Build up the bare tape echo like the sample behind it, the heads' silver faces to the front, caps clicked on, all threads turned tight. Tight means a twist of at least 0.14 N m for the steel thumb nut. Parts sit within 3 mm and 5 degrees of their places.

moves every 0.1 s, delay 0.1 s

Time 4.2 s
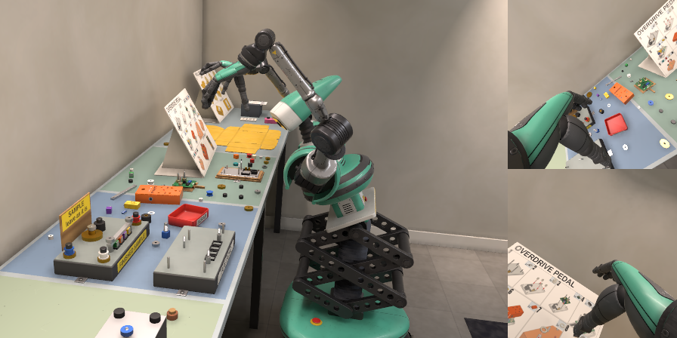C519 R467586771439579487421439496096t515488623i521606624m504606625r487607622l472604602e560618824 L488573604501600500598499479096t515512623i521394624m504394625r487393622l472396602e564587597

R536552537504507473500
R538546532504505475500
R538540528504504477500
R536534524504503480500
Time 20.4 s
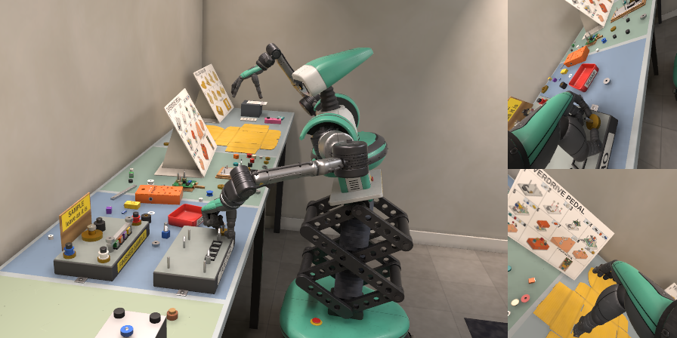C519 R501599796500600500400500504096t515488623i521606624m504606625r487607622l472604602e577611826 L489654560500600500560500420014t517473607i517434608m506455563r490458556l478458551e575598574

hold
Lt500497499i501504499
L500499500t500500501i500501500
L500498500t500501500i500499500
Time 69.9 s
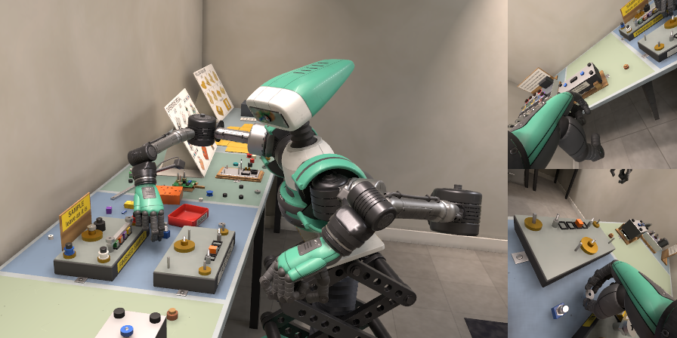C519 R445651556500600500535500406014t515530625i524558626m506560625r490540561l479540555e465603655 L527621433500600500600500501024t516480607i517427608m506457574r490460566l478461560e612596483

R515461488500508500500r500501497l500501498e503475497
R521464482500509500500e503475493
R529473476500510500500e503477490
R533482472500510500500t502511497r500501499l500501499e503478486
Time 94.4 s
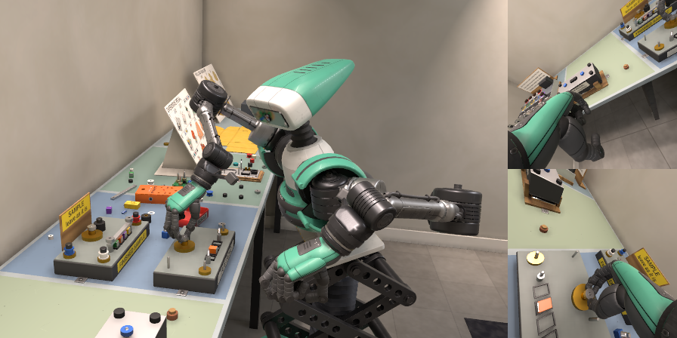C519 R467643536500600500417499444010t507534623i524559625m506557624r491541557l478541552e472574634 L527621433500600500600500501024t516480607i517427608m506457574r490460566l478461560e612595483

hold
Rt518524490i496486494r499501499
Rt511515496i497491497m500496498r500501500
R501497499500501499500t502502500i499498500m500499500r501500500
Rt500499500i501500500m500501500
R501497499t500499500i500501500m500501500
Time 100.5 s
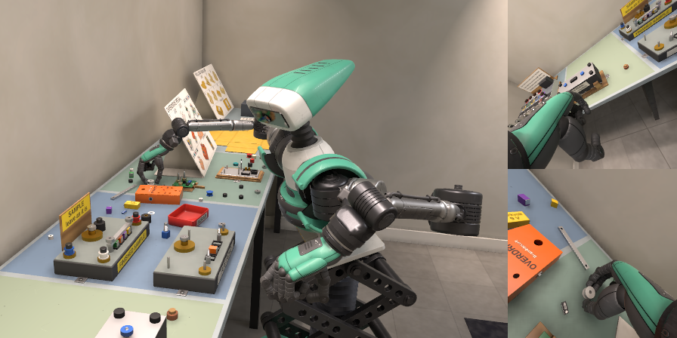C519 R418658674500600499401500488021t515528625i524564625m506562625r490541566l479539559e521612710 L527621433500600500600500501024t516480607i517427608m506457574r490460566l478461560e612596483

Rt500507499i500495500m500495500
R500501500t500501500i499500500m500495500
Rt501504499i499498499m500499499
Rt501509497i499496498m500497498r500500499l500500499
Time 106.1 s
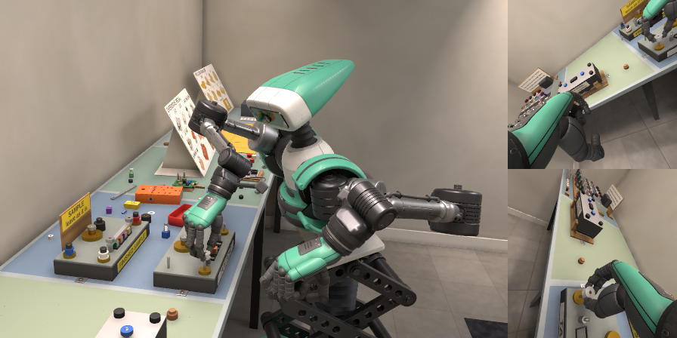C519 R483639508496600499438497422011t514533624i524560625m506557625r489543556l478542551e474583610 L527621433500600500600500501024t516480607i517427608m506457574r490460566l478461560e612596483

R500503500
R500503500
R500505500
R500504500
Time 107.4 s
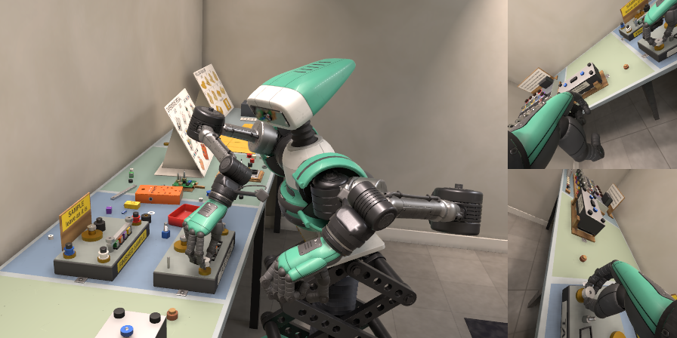C519 R483644508495600499438496422011t514533624i524560625m506557625r489543556l478542551e472588609 L527621433500600500600500501024t516480607i517427608m506457574r490460566l478461560e612595483

R500507500
hold
hold
hold
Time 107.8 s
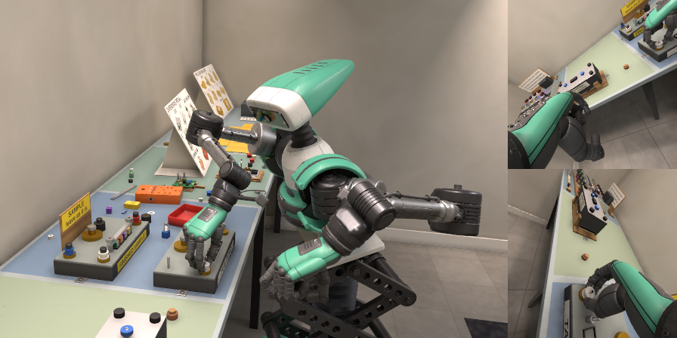C519 R482646508495600499438496422011t514533624i524560625m506557625r489543556l478542551e472591609 L527621433500600500600500501024t516480607i517427608m506457574r490460566l478461560e612596483

hold
Rt500505499i499497499m500498499
R500499500t500499500i500499500m500499500
Ri500501500m500501500
Rt500498500i500502500m500502500
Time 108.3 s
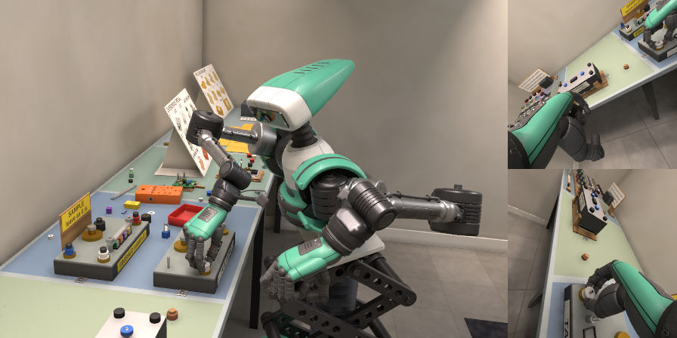C519 R483646508495600499438496422013t514531625i524561625m506557625r489543556l478542551e472591609 L527621433500600500600500501024t516480607i517427608m506457574r490460566l478461560e612596483

Rt500498500i500503500m500503500
R500498501t500497500i500503500m500504500
R500490501t501492500i500508500m500511500r500498503l500499503
R499482501t501489500i500512500m500514500r500499503
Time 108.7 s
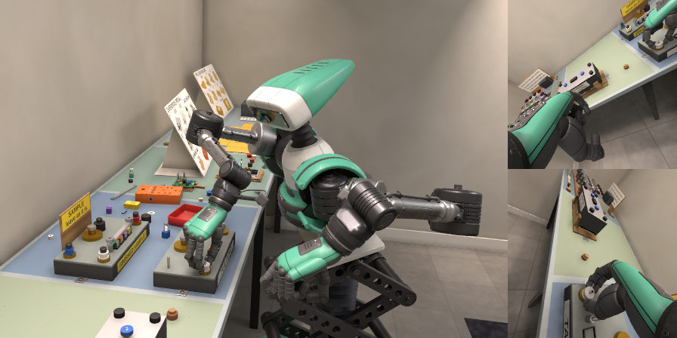C519 R483646508495600499438496422019t514529625i524564625m506561625r489543556l478542551e472591609 L527621433500600500600500501024t516480607i517427608m506457574r490460566l478461560e612596483

R497476504t501491500i500510500m500512500r500498506l501498506
R494475510l501499503
R488478521
R481482531r500500502l501499503e490493534
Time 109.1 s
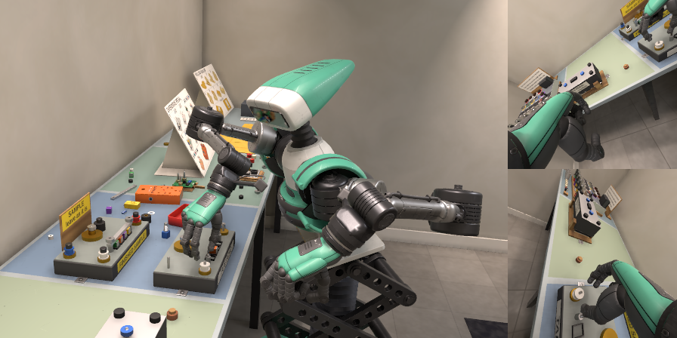C519 R481637510495600499438496422041t515519625i524575625m506574625r490541562l478540556e471588611 L527621433500600500600500501024t516480607i517427608m506457574r490460566l478461560e612596483

R473489542500500499500r500500502e487497547
R468493550e487502556
R465499556501500498500r500500502l500500502e489508561
R463499558e494510563
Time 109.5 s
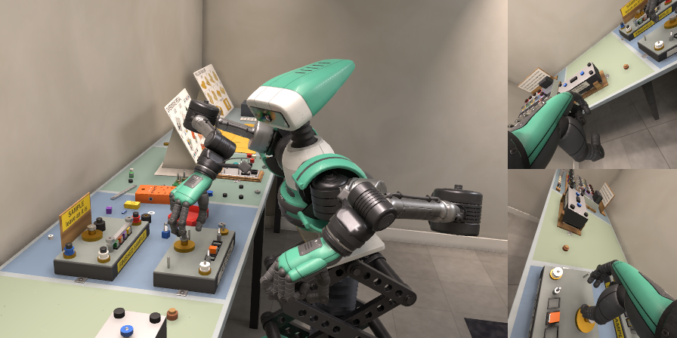C519 R470633528496600499438496422041t515518625i524575625m506574625r490541564l479539558e467587629 L527622433500600500600500501024t516480607i517427608m506457574r490460566l478461560e612596483

R462500559e500510564
R463500559501500499500r500499501e505512563
R463500559501500498500e511511561
R463501559
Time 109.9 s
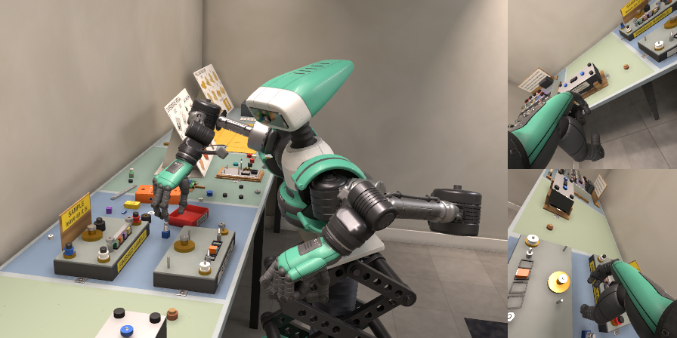C519 R456633551497600499438497422041t515518625i524575625m506574625r490540566l478539560e467591654 L527621433500600500600500501024t516480607i517427608m506457574r490460566l478461560e612596483

R462500559
R464503559501500499500
R464505557
R466509553501500499500e521511534
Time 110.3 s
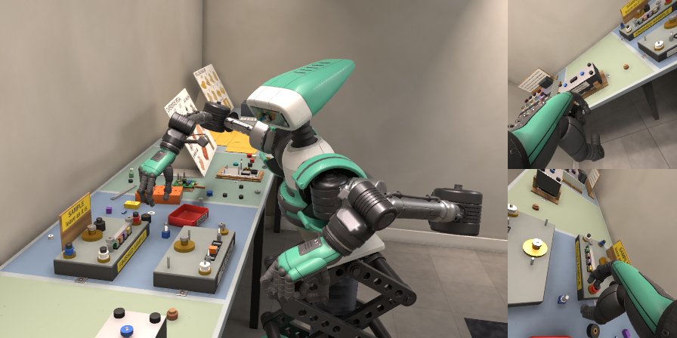C519 R442633575499600499438499422041t515518625i524575625m506574625r490540566l478539560e475597676 L527621433500600500600500501024t516480607i517427608m506457574r490460566l478461560e612595483

R472516544
R478520534500500499500
R487522521
R492520512
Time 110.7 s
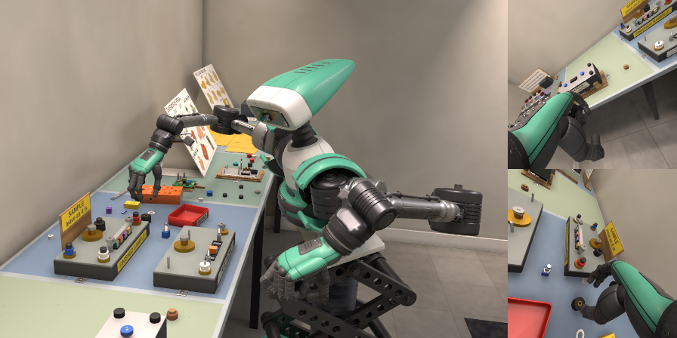C519 R431640592500600499438499421041t515518625i524575625m506574625r490540566l478539560e482602687 L527621433500600500600500501024t516480607i517427608m506457574r490460566l478461560e612595483

R497514505
R499508502
R500503500
hold
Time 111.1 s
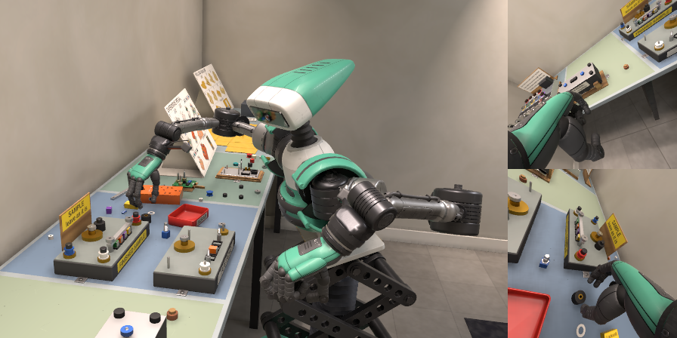C519 R430645594500600499438499421041t515518625i524575625m506574625r490540566l478539560e484605689 L527621433500600500600500501024t516480607i517427608m506457574r490460566l478461560e612595483

hold
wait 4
R500507500
R500514500
R500521501
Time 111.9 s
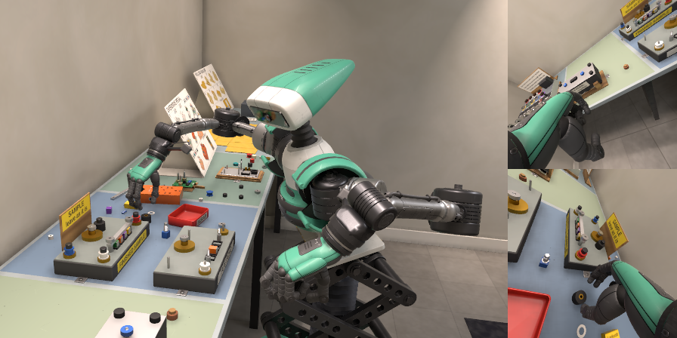C519 R430647594500600499438499422041t515518625i524575625m506574625r490540566l478539560e484605689 L527621433500600500600500501024t516480607i517427608m506457574r490460566l478461560e612595483

R500522501
R501520501
R501516500
R500509500
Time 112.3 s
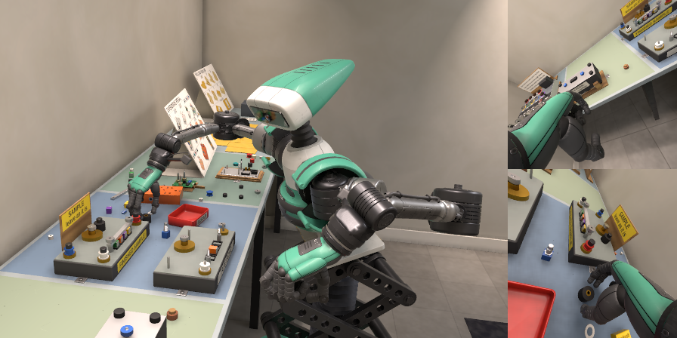C519 R430655594500600499438499422041t515518625i524575625m506574625r490540566l478539560e484608689 L527621433500600500600500501024t516480607i517427608m506457574r490460566l478461560e612595483

hold
R500500500
Re499496499
hold
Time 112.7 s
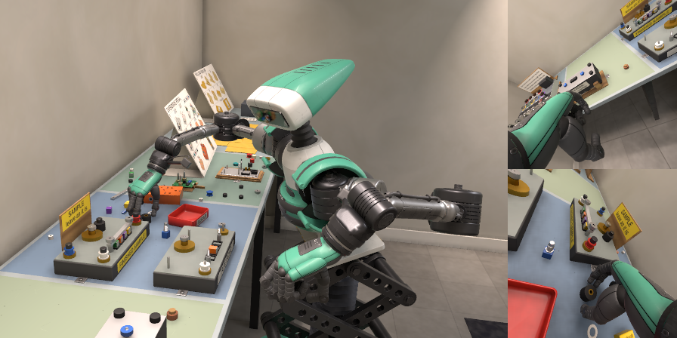C519 R430656594500600499438499422041t515518625i524575625m506574625r490540566l478539560e484609689 L527621433500600500600500501024t516480607i517427608m506457574r490460566l478461560e612595483

hold
hold
Rt500506500i500495500m501496500
hold
Ri500495500m500496500
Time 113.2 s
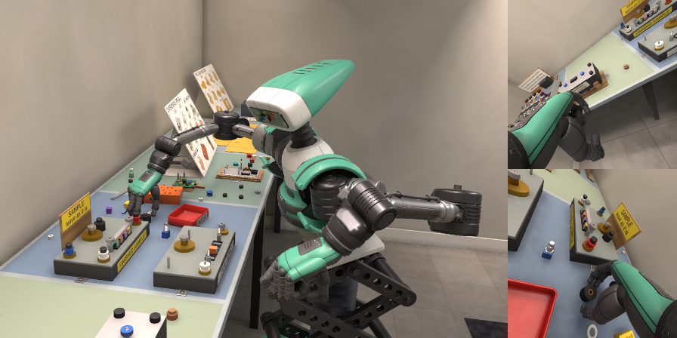C519 R430656594500600499438499422040t515519625i524574625m506574625r490540566l478539560e484608689 L527621433500600500600500501024t516480607i517427608m506457574r490460566l478461560e612596483

Rt500505500i500495500m500495500
Rt500505500i500495500
Rt500505500i500495500m500496500
Rt500505500i500495500m500495500
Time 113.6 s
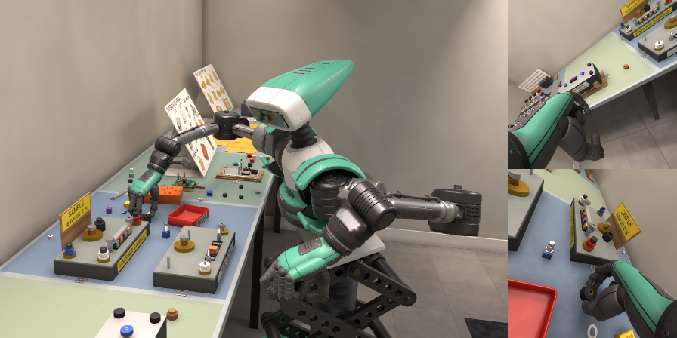C519 R430656594500600499438500422027t515526625i524567625m506568625r490540566l478539560e484608689 L527621433500600500600500501024t516480607i517427608m506457574r490460566l478461560e612596483

Rt500500499i499500500
Rt500502499i499498499m499500500
Rt501509498i499496499m500498499r500500499l500500499
Rt501516496i499492498m500496498r500500497l501500497
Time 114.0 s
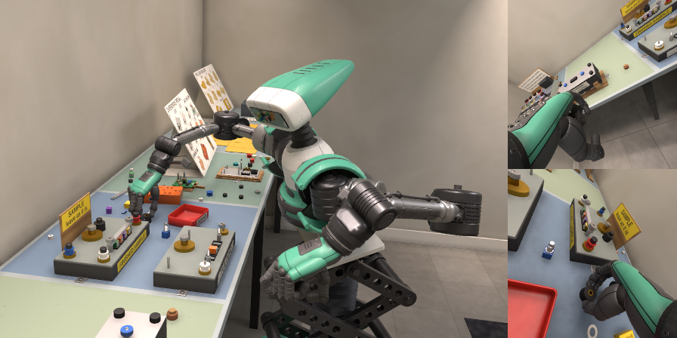C519 R430656594500600499438500422025t515526625i524566626m506565625r490540566l478539560e484608689 L527621433500600500600500501024t516480607i517427608m506457574r490460566l478461560e612596483

Ri499493498
R501494500500501500500i499492498m500495498r500500497l501501497
R501485499t501513497r500500497l501501497
R502474497500504500500t501512497
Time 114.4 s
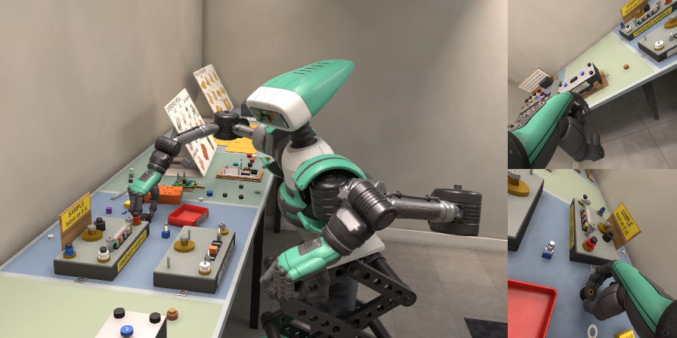C519 R430656594500600499438500422022t515529624i524566626m506565625r490540563l479539557e484608689 L527621433500600500600500501024t516480607i517427608m506457574r490460566l478461560e612596483

R505466494500506500500r500500497l500500498
R510463488501510500500r500501497l500500498
R516461481501514500500
R524464472500518500500t501513497r500501497l500501498e486477478
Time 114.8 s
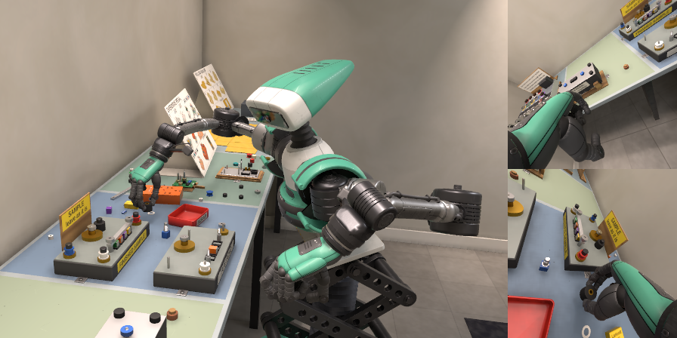C519 R432644592500600499432500427022t515529624i524566626m506565625r490540560l479540554e483604688 L527621433500600500600500501024t516480607i517427608m506457574r490460566l478461560e612596483

R531468464500521500500t501515496i499491498m500494498l500501498e482473469
R538477456500523500500t502516495i499490497m500493497r500501498e478470456
R543486450500525500500t502517495l500501499
R545492447500525500500i498490497m499493497r500501499
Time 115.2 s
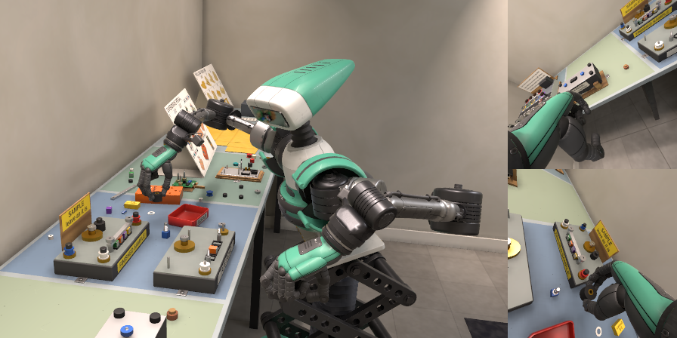C519 R443632578500600500414500448022t515529624i524566626m507565625r490541557l478541552e476594676 L527621433500600500600500501024t516480607i517427608m506457574r490460566l478461560e612595483

R545496446500523500500r500501499
R542501451500520500500e491479426
R537506458500516500500e499483437
R527509470500511500500e501492453
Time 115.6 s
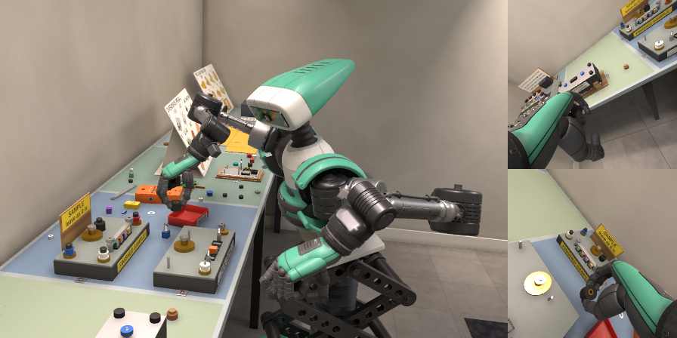C519 R460630557500600500403500478021t515529624i524566625m506565624r490542556l478542551e468585648 L527621433500600500600500501024t516480607i517427608m506457574r490460566l478461560e612595483

R517512481e500502470
R509510490499502499500e500503485
R504509496t501512497i499493498m500496499r499501500
R501504499
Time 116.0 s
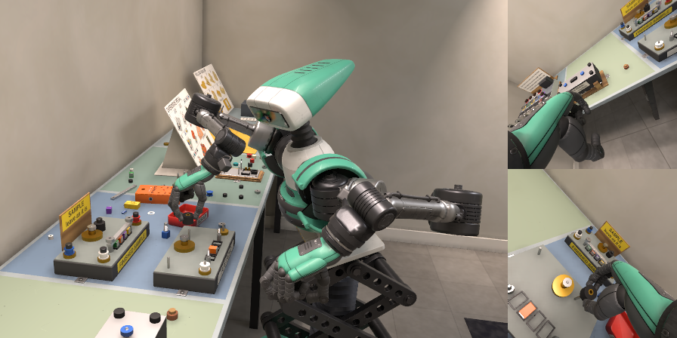C519 R468634548500600500401500488021t515529624i524566625m506565624r490542556l478542551e468583633 L527622433500600500600500501024t516480607i517427608m506457574r490460566l478461560e612596483

hold
Ri499492498
hold
hold
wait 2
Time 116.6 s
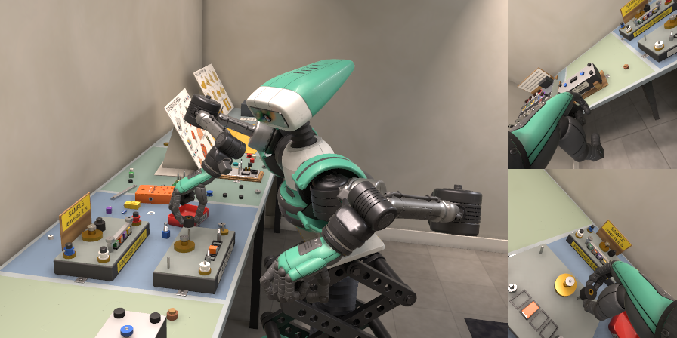C519 R469636548500600500401500488022t515529624i524566626m506565625r489543556l478542551e468584633 L527621433500600500600500501024t516480607i517427608m506457574r490460566l478461560e612596483

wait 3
R501501500499501501500
R501503501
R501504502499500502500
R501504502499500501500
R501503501499500501500
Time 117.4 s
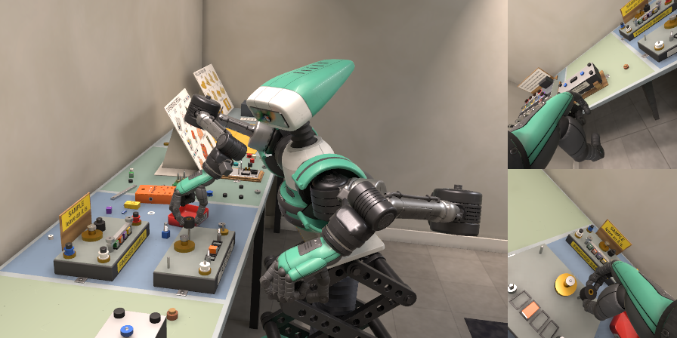C519 R469637548499600499401499489022t515529624i524566626m506565625r489543556l478542551e468584633 L527621433500600500600500501024t516480607i517427608m506457574r490460566l478461560e612596483

R500503500
R500504500
R501504500
R501504500
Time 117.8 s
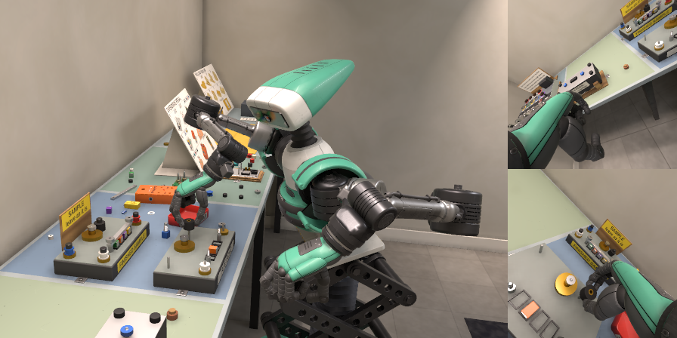C519 R469638548498600498401498489022t515529624i524566626m506565625r489543556l478542551e467585634 L527621433500600500600500501024t516480607i517427608m506457574r490460566l478461560e612596483

R500503500
R500502500
hold
hold
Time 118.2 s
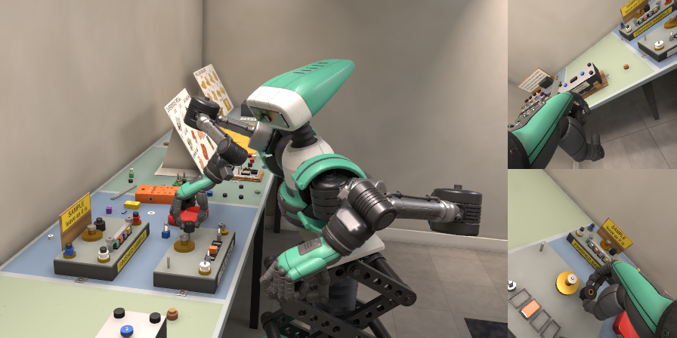C519 R469640548498600498401498489022t515529624i524566626m506565625r489543556l478542551e467585633 L527621433500600500600500501024t516480607i517427608m506457574r490460566l478461560e612596483

R500504500
R500509500
R500512500
R500512501
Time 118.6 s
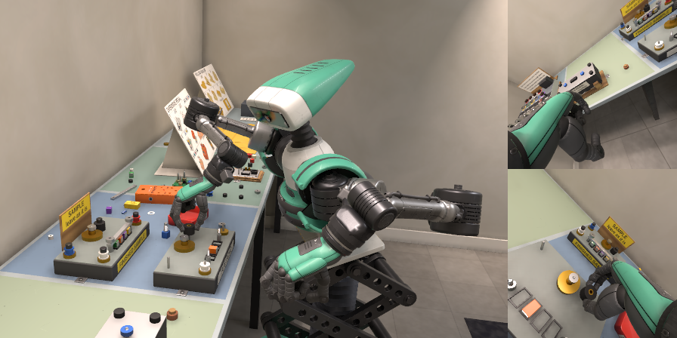C519 R469642548498600498401498489022t515529624i524566626m506565625r489543556l478542551e467586633 L527621433500600500600500501024t516480607i517427608m506457574r490460566l478461560e612596483

R501511501
R500509500
R500505500
hold
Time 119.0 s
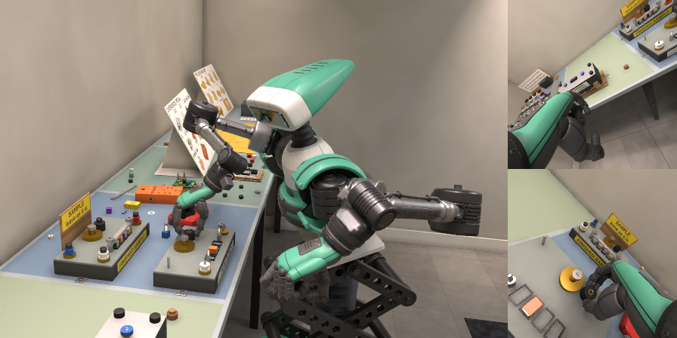C519 R469646548498600498401498489022t515529624i524566626m506565625r489543556l478542551e466588633 L527621433500600500600500501024t516480607i517427608m506457574r490460566l478461560e612596483

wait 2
R500499500t500506499i499496499m500498499
Rt500501500i500499500m500499500
Rt500499500i500501500m500501500
Rt500499500i500502500m500502500
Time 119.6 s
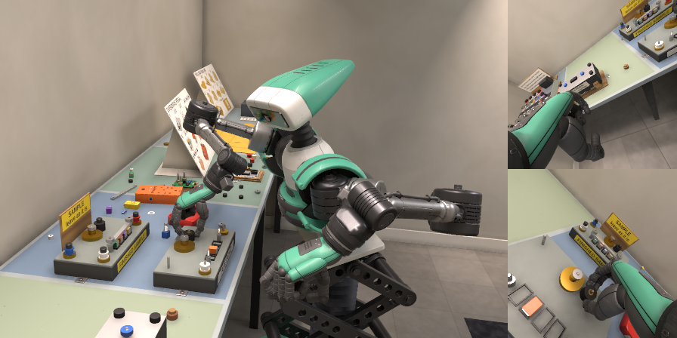C519 R469646548498600498401498489023t514528625i524566626m506565625r489543556l478542551e466588633 L527621433500600500600500501024t516480607i517427608m506457574r490460566l478461560e612596483

Rt500498500i500503500m500503500
R500498500t500498500i500503500m500503500
R499490500t500494500i500505500m500506500r500498503l501498502
R497482500r501497504l501497503e503489504
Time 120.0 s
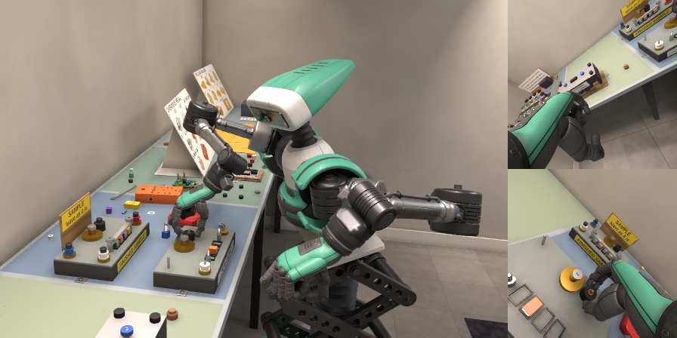C519 R469646548498600498401498489028t514526625i524569626m506568625r489543556l478542551e466588633 L527621433500600500600500501024t516480607i517427608m506457574r490460566l478461560e612596483

R494477502500499500500t501496500r500498506l501498505
R491476506
R486481518r500500503l500500503
R480485530500498500500r500500502
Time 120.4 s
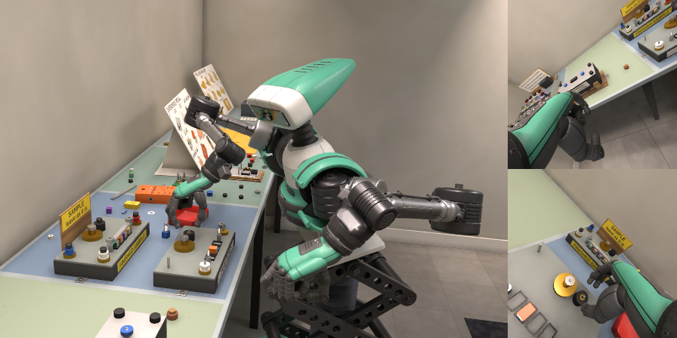C519 R467638549498600498401498488037t515521625i524573626m506573625r490540562l479539556e467584635 L527621433500600500600500501024t516480607i517427608m506457574r490460566l478461560e612595483

R476491544r500500502l500500502
R473495554500497500500r500500502e507506563
R473498561r500500502l501500502e515510571
R473500565501498499500r500500502e521516572
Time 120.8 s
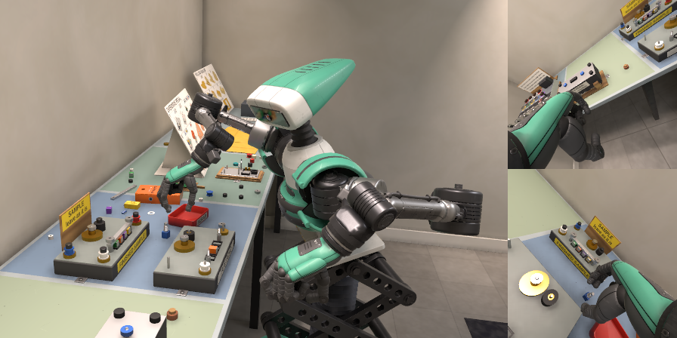C519 R458634565498600498401498485037t515521625i524573626m506573625r490540564l478539558e469586655 L527621433500600500600500501024t516480607i517427608m506457574r490460566l478461560e612595483

R475500568501498499500e530518571
R478501570501498500500e538520568
R482500570500498500500e546521564
R485500571e552523557
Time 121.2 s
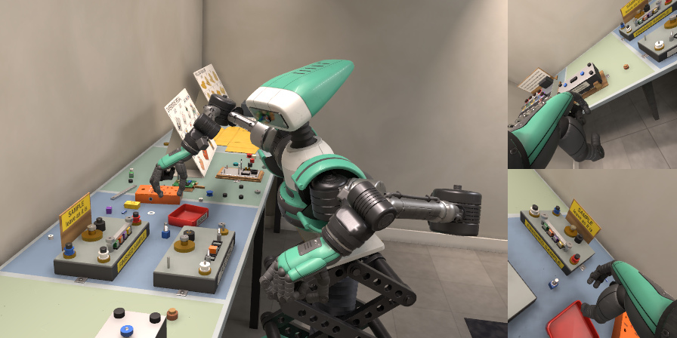C519 R448634592499600498402498482038t515521625i524573626m506573625r490540566l479539559e481593683 L527621433500600500600500501024t516480607i517427608m506457574r490460566l478461560e612596483

R489500572500499500500
R493499573501499500500
R499500573
R503500573501499500500
